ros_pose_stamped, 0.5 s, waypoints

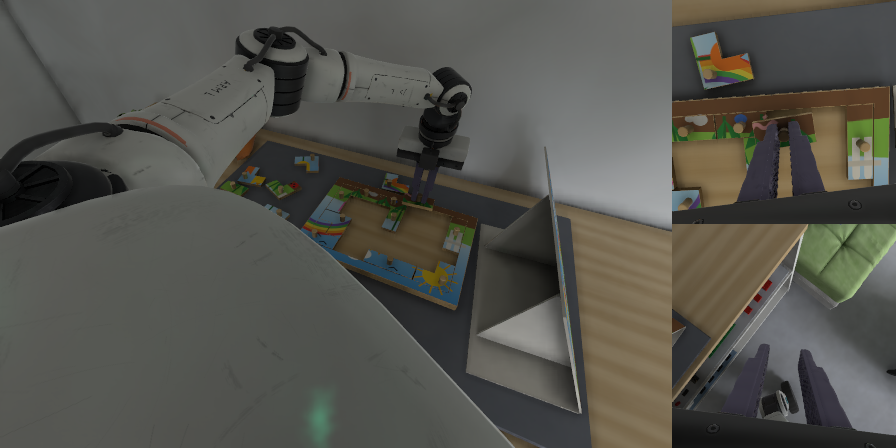R 361 -271 304, 22 -12 -97, -49 -87 0, 34. L 592 404 80, 9 7 -99, 56 -83 0, 12. Base. Head 55 47. Camera 116 65 571, 39 56 -73, 82 -57 0
right_pose: {position: {x: 0.3606, y: -0.2712, z: 0.3043}, orientation: {x: 0.959, y: -0.253, z: 0.121, w: 0.031}}
right_gripper: {position: 0.0340}
left_pose: {position: {x: 0.5918, y: 0.4040, z: 0.0796}, orientation: {x: -0.955, y: -0.291, z: -0.055, w: 0.019}}
left_gripper: {position: 0.0118}
base: {forward: 0.0000, left: 0.0000, turn_left: 0.000}
head: {pan: 0.961, tilt: 0.819}

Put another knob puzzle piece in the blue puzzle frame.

right_pose: {position: {x: 0.3603, y: -0.2708, z: 0.3046}, orientation: {x: 0.959, y: -0.252, z: 0.127, w: 0.031}}
left_pose: {position: {x: 0.6004, y: 0.3933, z: 0.0544}, orientation: {x: -0.967, y: -0.247, z: -0.060, w: 0.013}}
left_gripper: {position: 0.0000}
